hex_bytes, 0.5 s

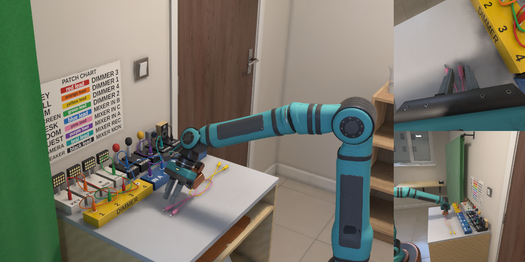R -82 903 1411, -39 84 -37, -69 0 72, 26. Camera 949, 1 41 91, 100 -2 0

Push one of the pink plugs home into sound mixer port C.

74D80791F7E481A832CB4
